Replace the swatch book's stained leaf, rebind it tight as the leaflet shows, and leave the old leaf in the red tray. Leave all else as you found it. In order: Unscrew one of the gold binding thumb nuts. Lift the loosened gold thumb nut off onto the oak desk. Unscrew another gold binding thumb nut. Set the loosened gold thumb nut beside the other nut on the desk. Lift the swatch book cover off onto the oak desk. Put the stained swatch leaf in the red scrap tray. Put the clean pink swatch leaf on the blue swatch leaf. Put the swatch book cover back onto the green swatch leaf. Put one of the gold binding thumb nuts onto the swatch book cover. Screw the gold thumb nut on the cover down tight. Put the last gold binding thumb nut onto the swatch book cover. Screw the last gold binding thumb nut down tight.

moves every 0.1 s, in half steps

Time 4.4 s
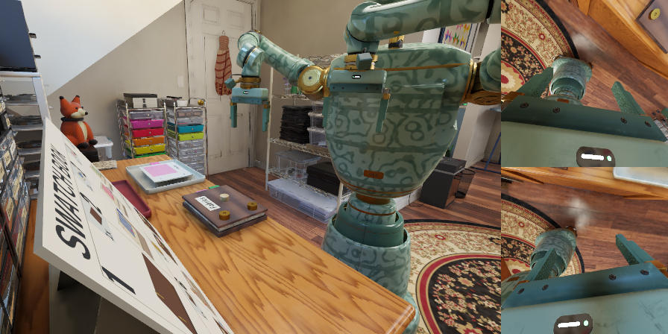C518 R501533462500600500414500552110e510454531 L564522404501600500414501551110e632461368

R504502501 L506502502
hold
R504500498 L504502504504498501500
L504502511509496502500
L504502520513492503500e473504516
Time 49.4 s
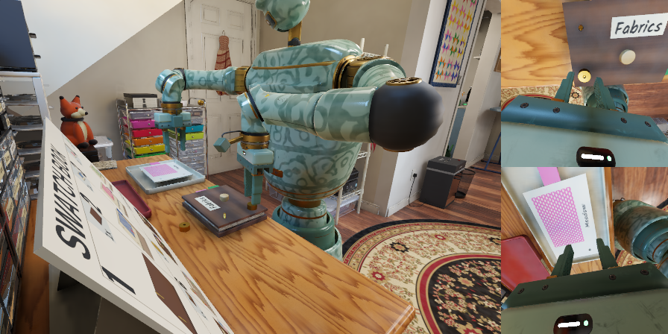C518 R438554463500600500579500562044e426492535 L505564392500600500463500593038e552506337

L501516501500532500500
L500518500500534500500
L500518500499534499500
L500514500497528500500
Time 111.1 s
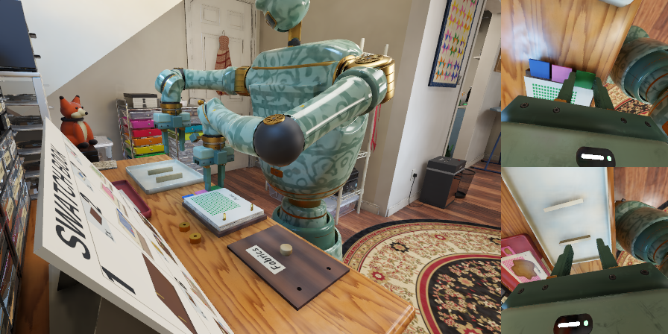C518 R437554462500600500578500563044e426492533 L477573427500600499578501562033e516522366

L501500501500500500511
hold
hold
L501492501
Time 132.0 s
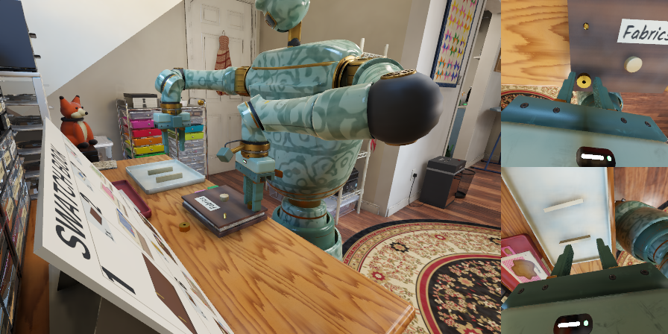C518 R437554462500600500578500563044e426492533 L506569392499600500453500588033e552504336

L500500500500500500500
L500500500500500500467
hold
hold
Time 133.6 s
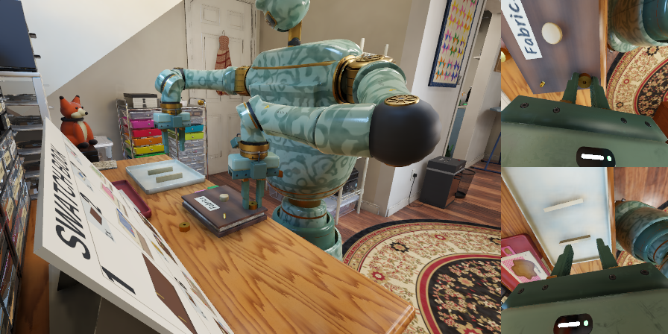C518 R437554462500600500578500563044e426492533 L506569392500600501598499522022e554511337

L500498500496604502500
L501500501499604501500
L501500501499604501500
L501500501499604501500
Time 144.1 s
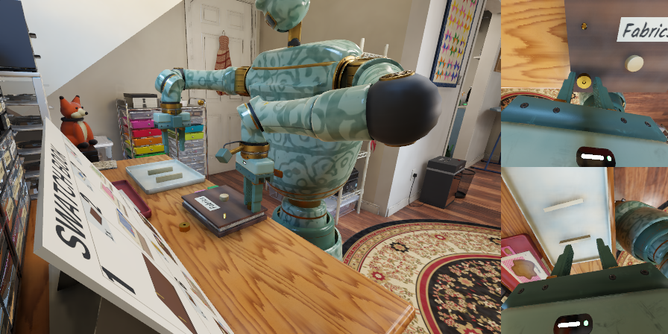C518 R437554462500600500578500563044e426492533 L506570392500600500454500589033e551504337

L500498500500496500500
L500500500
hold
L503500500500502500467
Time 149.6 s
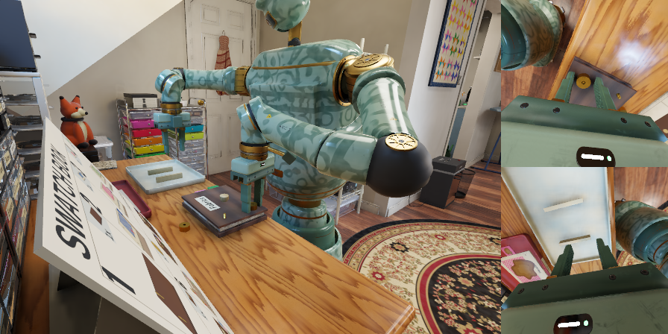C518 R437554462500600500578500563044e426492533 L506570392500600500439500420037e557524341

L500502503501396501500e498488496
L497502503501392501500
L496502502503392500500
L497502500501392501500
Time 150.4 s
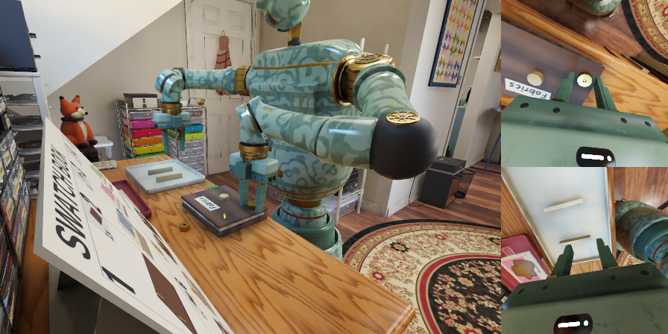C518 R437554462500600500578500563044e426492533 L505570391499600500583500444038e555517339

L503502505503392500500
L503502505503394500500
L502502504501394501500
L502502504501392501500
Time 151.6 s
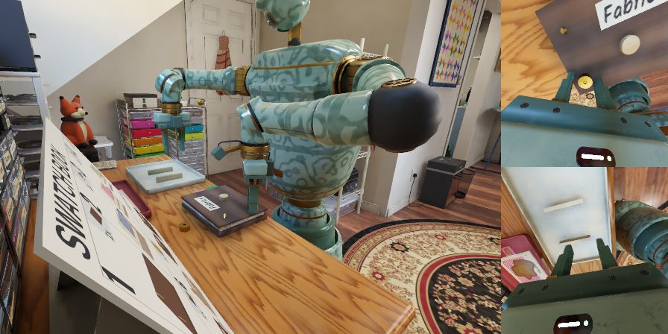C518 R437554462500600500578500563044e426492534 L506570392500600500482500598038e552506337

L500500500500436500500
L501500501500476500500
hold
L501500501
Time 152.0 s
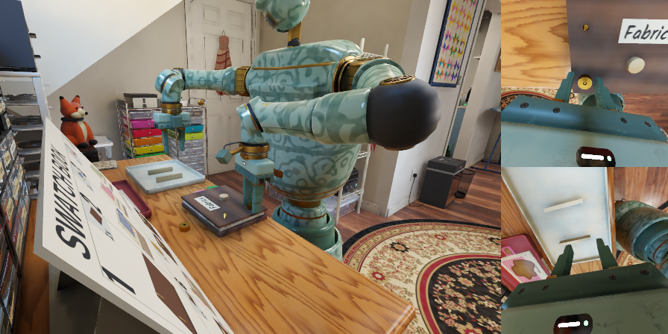C518 R437554462500600500578500563044e426492534 L505570392500600500455500589038e552506337

L501498501
L500490500
L497482500500498500500
L487474497500494500500
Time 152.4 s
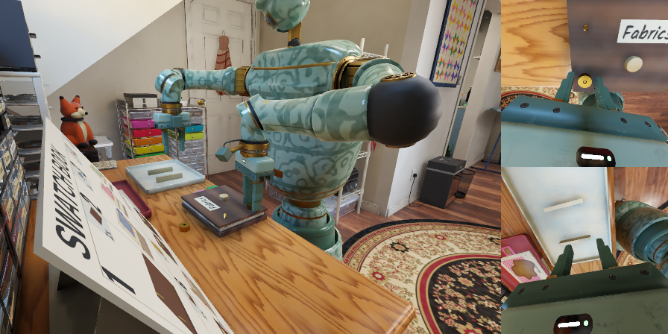C518 R437554462500600500578500563044e426492534 L505569392500600500455500589038e551504337

L474470493500488500500
L457472486500480500500
L439478481500474500500
L425488476500468500500
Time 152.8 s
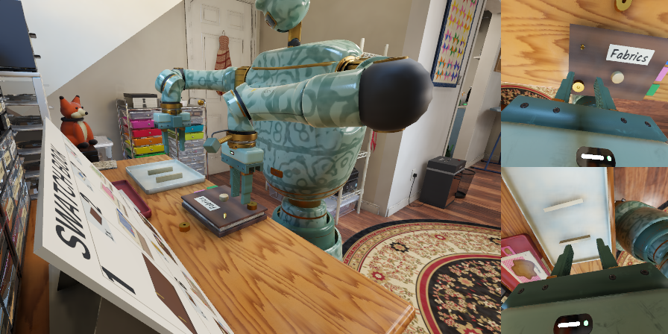C518 R437554462499600500578500563044e426492533 L497563389500600500443500582038e547499338

L413496474501466501500
L412500473501464501500
L413502474500464503500
L424510478499468501500
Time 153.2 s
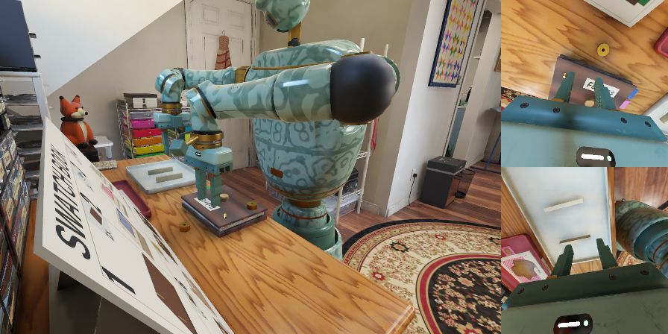C518 R437554462499600500578500563044e426492533 L478563383500600500424500564038e537498342

L435520480499474501500
L455528484501480501500
L471532490501486501500
L486528495
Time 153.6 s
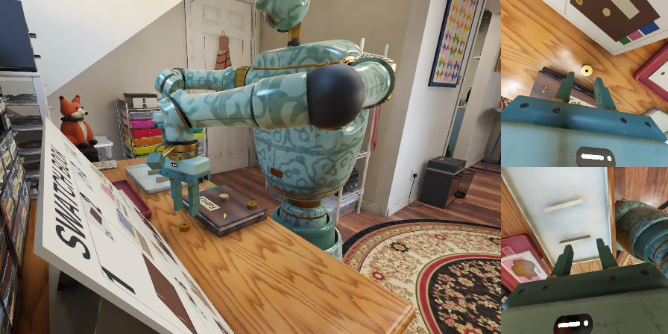C518 R437554462499600500578500563044e426492533 L468568379501600501414500552038e531501346

L496522499
L501512501499500501500
hold
hold
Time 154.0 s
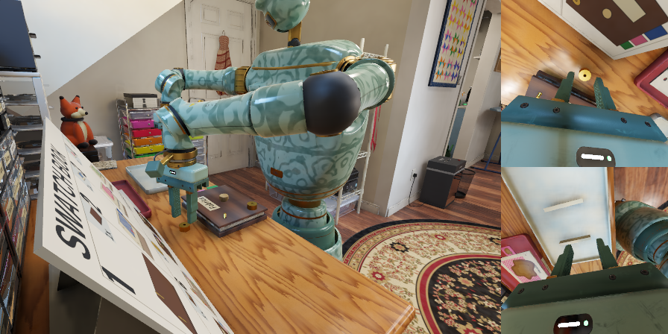C518 R437554462500600500578500563044e426492534 L467571379500600500414500551038e530503346

L500506500
L500514500
L501522501e503522503
L501524501
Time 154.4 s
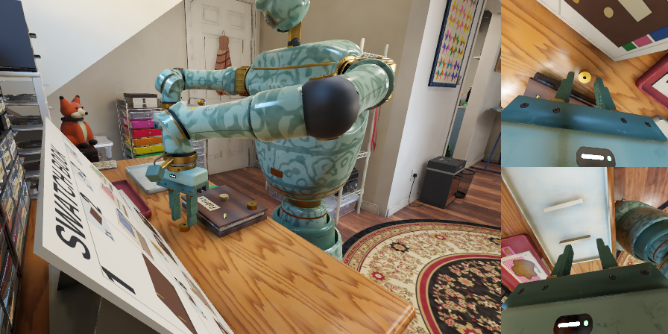C518 R437554462500600500578500563044e426492534 L467574379500600500414500551038e530506347

L501520501
L503514500
L501506499
L500502500
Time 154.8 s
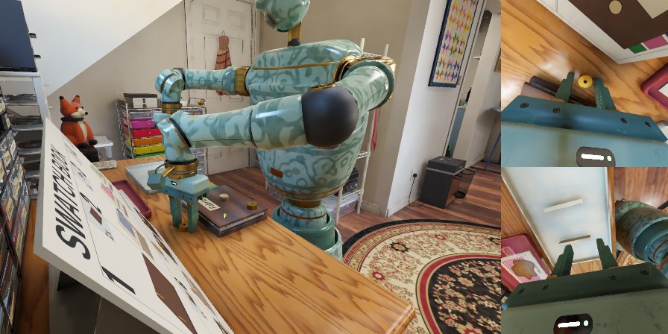C518 R437554462500600500578500563044e426492533 L467577379500600500414500551038e531508347

hold
hold
L501498501500500500462
hold
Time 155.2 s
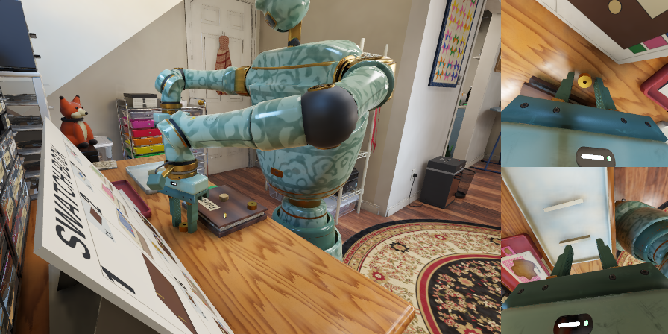C518 R437554462500600500578500563044e426492533 L467577379500600500414500551038e531508347

hold
hold
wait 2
L500488500
L500476500
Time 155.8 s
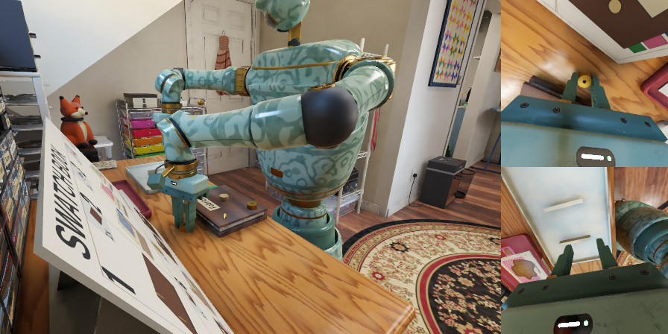C518 R437554462500600500578500563044e426492533 L467577379500600500414500551024e531508347

L503456500
L506442500
L513440498500496500500
L527450497500492500500
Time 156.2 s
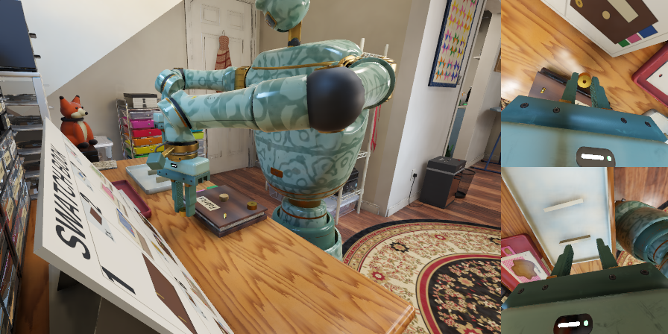C518 R437554462500600500578500563044e426492533 L468566379499600500414500550024e532501345

L548468494500486500500
L566486489501480499500
L573500487501478499500
L572506489501478499500
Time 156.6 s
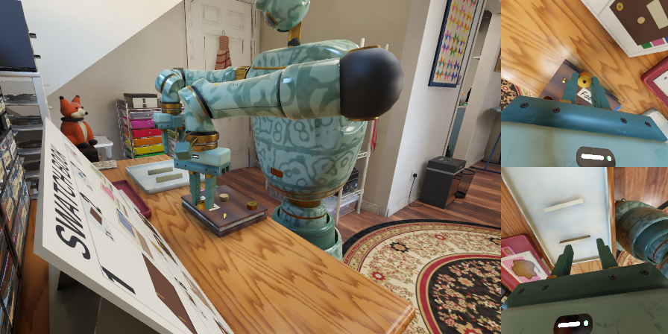C518 R437554462500600500578500563044e426492534 L480562377499600500408499539024e542497339

L558508492501482499500
L539506495500488500500
L518502497
L506500500
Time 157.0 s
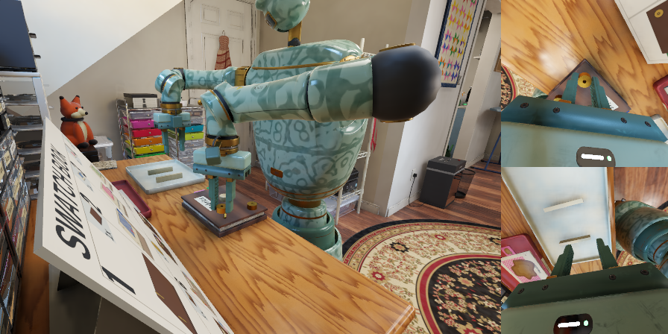C518 R437554462500600500578500563044e426492534 L489563376499600500405499530024e549496337

hold
hold
L502502504500492500500
L503504508500486500500
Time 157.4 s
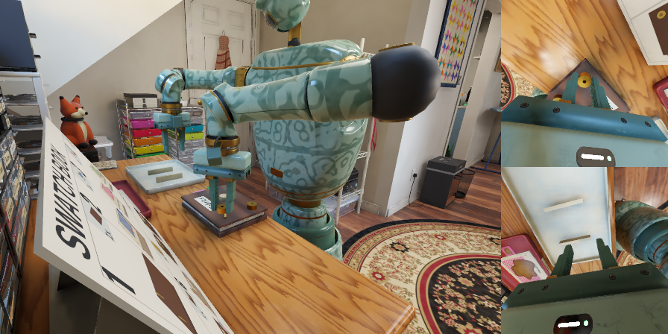C518 R437554462500600500578500563044e426492533 L489564376499600500404500527024e549496337

L507506514500478500500
L507508517500474500500
L504510514500478500500
L503512508500486500500
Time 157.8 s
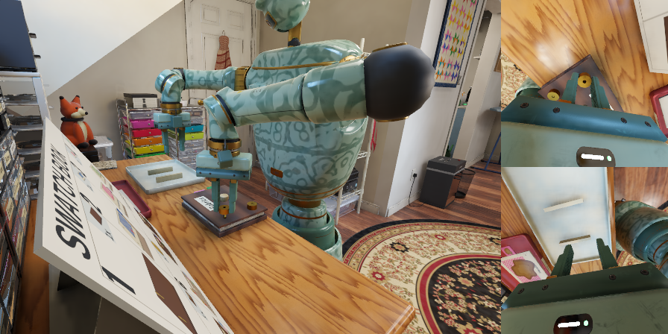C518 R437554462500600500578500563044e426492533 L490566379500600500401500512024e548496337

L502514504
L501514501
L501510501
L501506501
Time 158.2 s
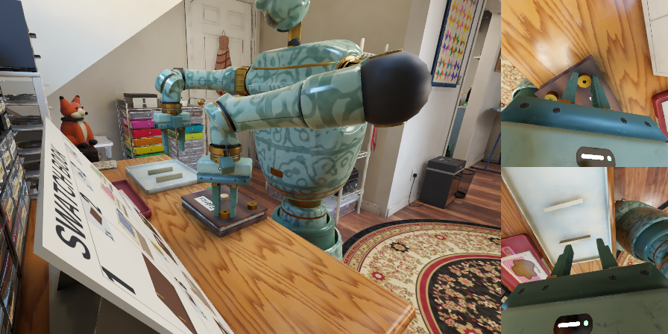C518 R437554462500600500578500563044e426492533 L490569379500600500400500510024e547498337

L500502500
hold
hold
L500502500500546500500
L500502500500592500500
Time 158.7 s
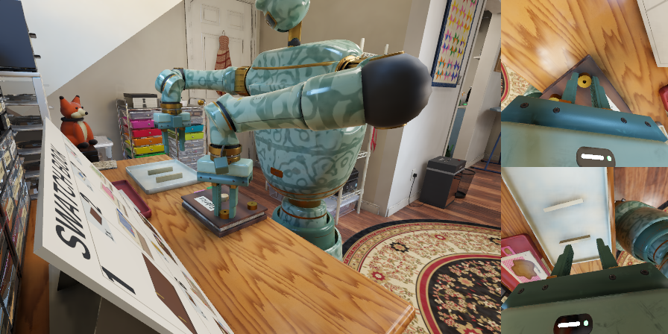C518 R437554462500600500578500563044e426492533 L490569379500600500405500531024e547499337

L500502500499610499500
L500500500499612499500e504526501
L500500500497612500500
L500500500497612500500
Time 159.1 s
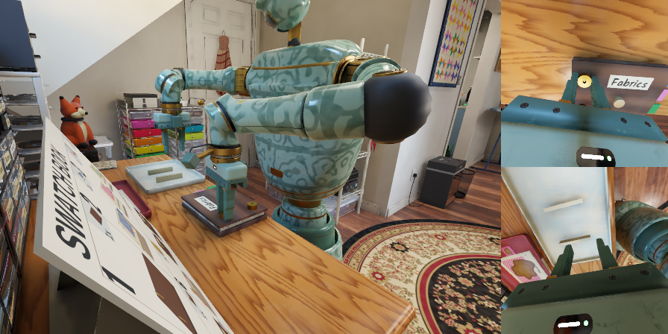C518 R437554462500600500578500563044e426492533 L490569380500600500457500590024e549503337

L500500500497612500500
L501500499499612499500
L501500499497612500500
L501500499497610500500
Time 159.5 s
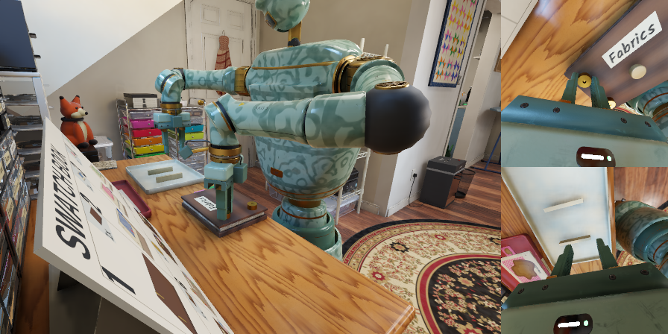C518 R437554462500600500578500563044e426492534 L490569380499600501538500593024e550507338

L501500499497610500500
L501500499497612500500e503526505
L501500499497612500500
L500500500497612500500
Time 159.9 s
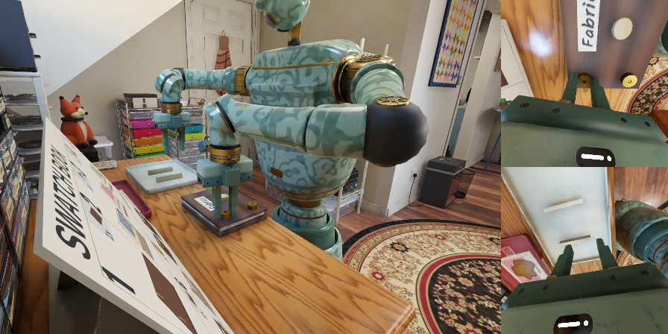C518 R437554462500600500578500563044e426492534 L490569380500600501593499536024e550512339

L500500500496610502500
L500500500496610502500
L500500500497612500500
L501500499499612501500
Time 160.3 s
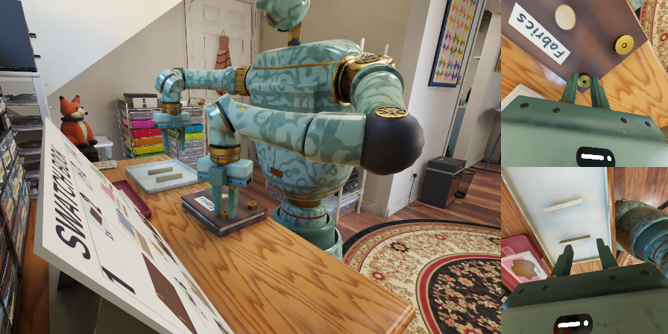C518 R437554462500600500578500563044e426492533 L490569380500600500594500466024e550516339

L501500499500612500500e505528507
L500500500497610500500
L500500500497610500500
L501500501499612499500
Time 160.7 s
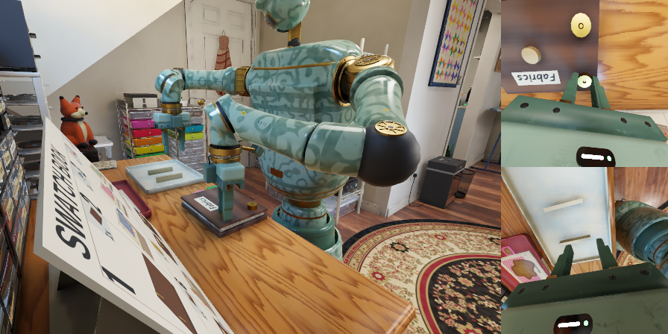C518 R437554462500600500578500563044e426492533 L490569379500600500539500408024e551521341

L501500501499612499500
L501500501499612499500e504526511
L501500501497612500500
L500500500497604500500
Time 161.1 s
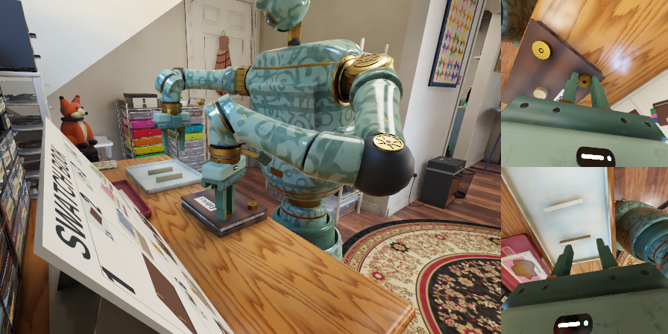C518 R437554462500600500578500563044e426492533 L490569379500600500459500409024e552526343

L500500500500566500500
L501500501500524500500
hold
hold
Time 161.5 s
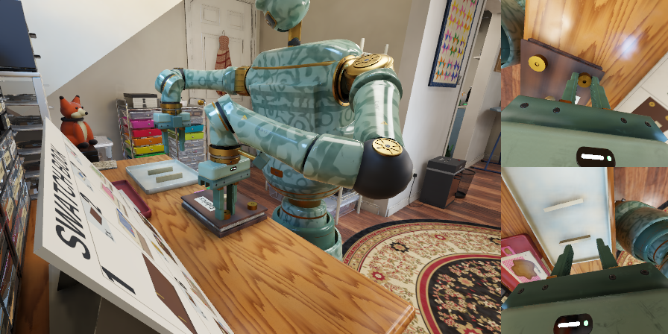C518 R437554462500600500578500563044e426492533 L490569379500600500434500425024e552527344

L501500501500456500510
L501500501500412500509
L500500500501394501500e499482492
L500498500501394501500
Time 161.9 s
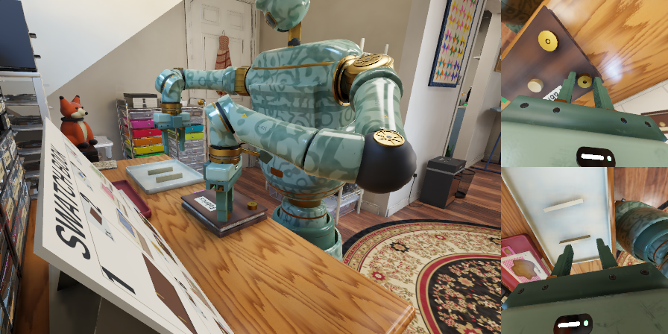C518 R437554462500600500578500563044e426492533 L490569379500600500489500401033e552524342

L500498500501394501500
L500498500500394500500
L501500501500392500500
L500498500501392501500e500484494
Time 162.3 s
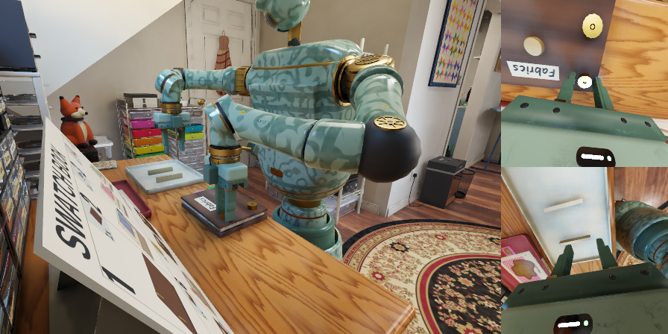C518 R437554462500600500578500563044e426492533 L490569380500600500563500422033e551519340

L500498500501394501500
L500498500501394501500
L500498500501394501500
L501498501503394500500
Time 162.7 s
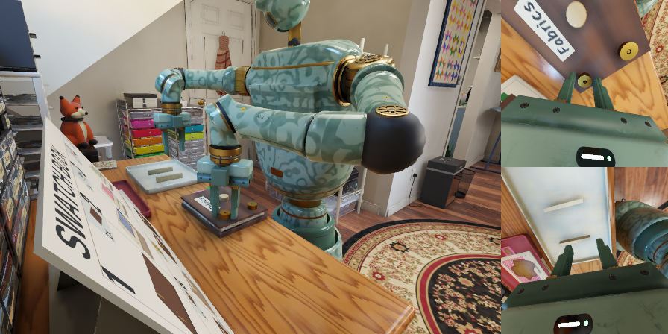C518 R437554462500600500578500563044e426492533 L490569379499600500599501489033e551515339

L501500501503394500500
L501500501500394500500
L501498501500394500500
L500498500501394501500e497486497
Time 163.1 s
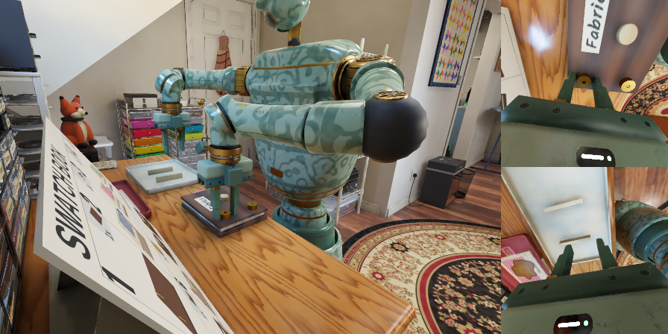C518 R437554462500600500578500563044e426492533 L490569379500600499584501555033e550510338

L500498500501392501500
L501500501503394500500
L500498503503394500500
L500498500501394501500
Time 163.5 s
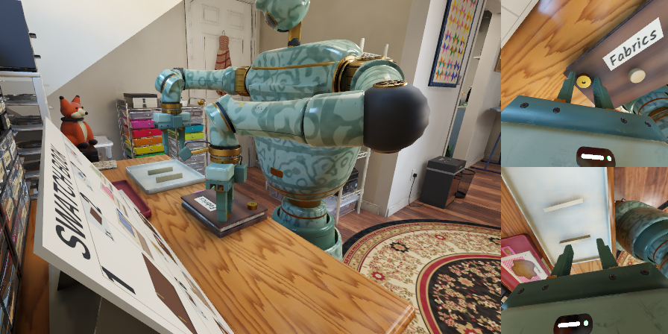C518 R437554462500600500578500563044e426492533 L490569380500600500520500598033e549507338

L500498500501394501500
L501498501501394501500
L501500501503394500500
L500498500503400500500e497488500
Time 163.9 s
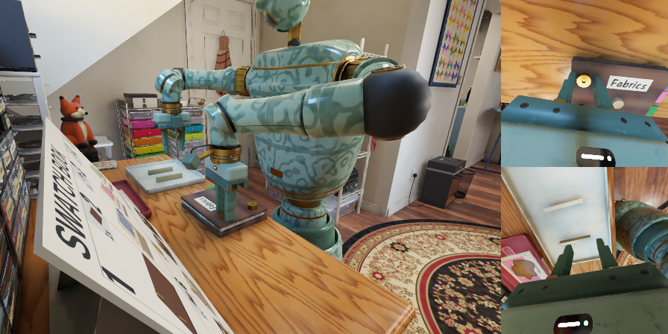C518 R437554462500600500578500563044e426492533 L490569380500600500438500578033e548502337

L500498500500436500500
L500498500500476500500
L501500501
hold
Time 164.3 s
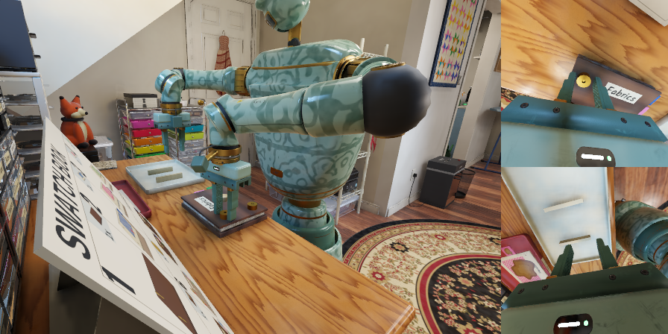C518 R437554462500600500578500563044e426492533 L490569379500600500424500565033e548502337

hold
L500498500500500500467
hold
hold
hold
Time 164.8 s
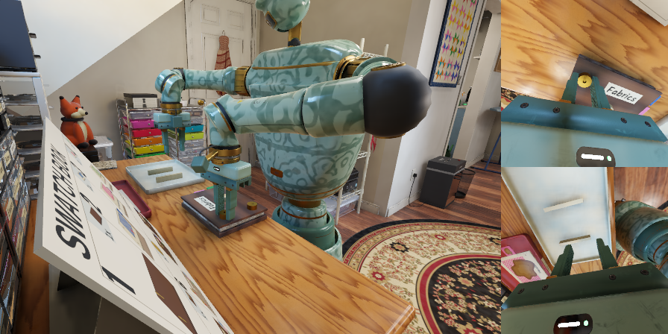C518 R437554462500600500578500563044e426492533 L490569379500600500424500565024e548502337

L500498500500508500500
L500498500499544501500
L500498500499584501500
L501498501497602500500
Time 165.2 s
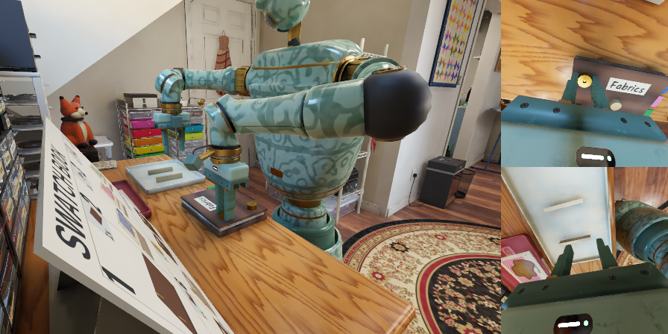C518 R437554462500600500578500563044e426492533 L490569379500600500448500585024e549503337

L501498501499606499500
L501500501499608499500
L501500501499606499500
L501500501497606500500e503524503
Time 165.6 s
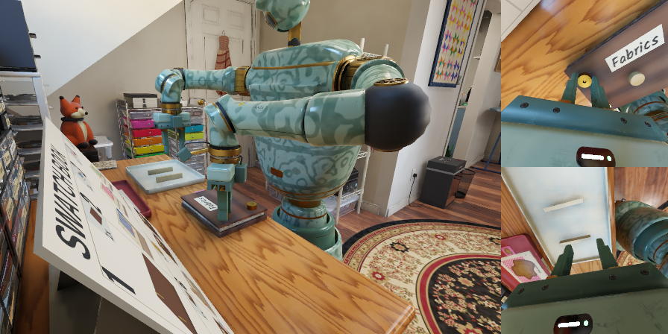C518 R437554462500600500578500563044e426492533 L490569379500600500514500599024e549507338

L501500501497606500500
L501500501497606500500
L501500501497608500500
L501500501497608500500
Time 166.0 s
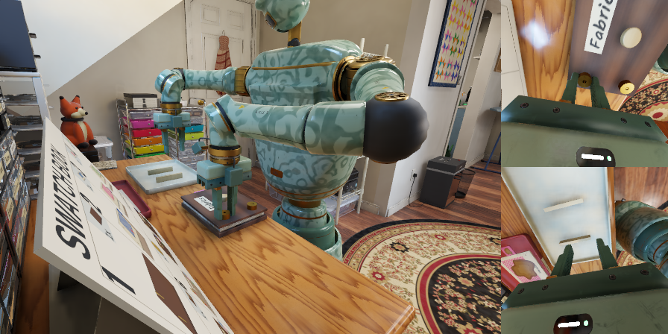C518 R437554462500600500578500563044e426492534 L490569379500600500585500553024e550511338

L501500501497606500500
L501500501497606500500e505524507
L501500501499608499500
L501500501500606500500
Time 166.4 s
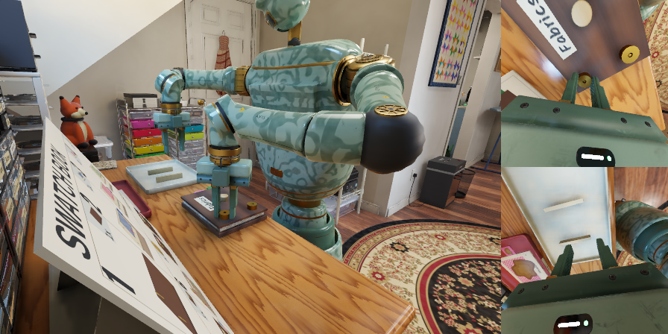C518 R437554462500600500578500563044e426492534 L490569379500600500597500477024e550515340

L501500501500606500500
L501500501499608499500
L503500500497608500500
L503500500497606500500e503526508
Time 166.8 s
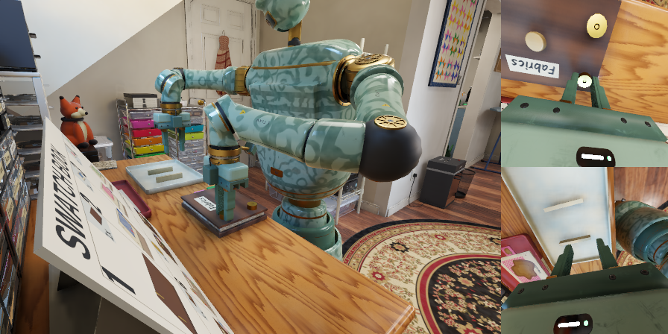C518 R437554462500600500578500563044e426492533 L490569379500600500560500420024e551519341

L503500500499606499500
L503500500499606499500
L501500501499606499500
L503500500499606499500
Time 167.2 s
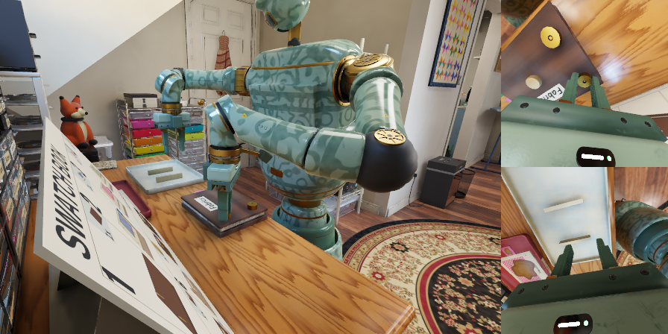C518 R437554462500600500578500563044e426492534 L490569380500600500477500403024e552524342

L501500499497600500500e501526511
L501500499497564500500
L500500500
hold
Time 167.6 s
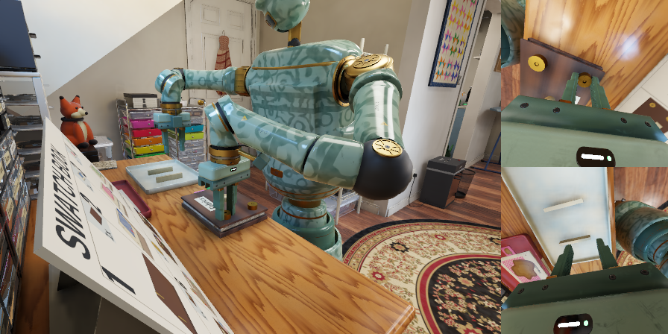C518 R437554462500600500578500563044e426492533 L490569380500600500435500424024e552527344

hold
hold
hold
L500500500500458500510
L500500500500414500509
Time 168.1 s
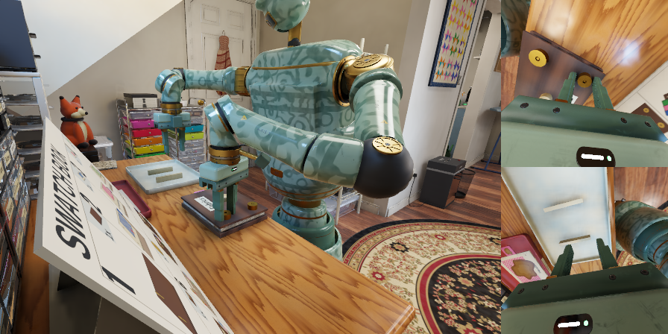C518 R437554462500600500578500563044e426492533 L490569379500600500452500412034e552527343

L500500500501394501500
L500498500500392503500
L501498501500394500500e500482494
L501498501501394501500
